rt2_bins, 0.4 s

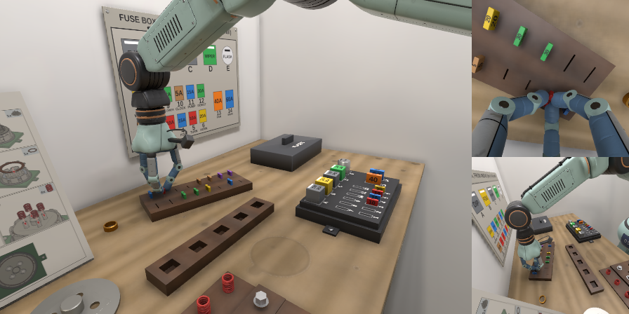R 646 -90 38, 0 0 -100, 51 86 0, 3, tips 0 -11 146, 7 6 145, -6 6 145. Base. Camera 241 308 282, 44 -84 -31, -89 -45 -4

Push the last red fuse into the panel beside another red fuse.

0 102 124 154 128 128 84 255 128 128 128 128 128 128 128 128 128 128 128 128
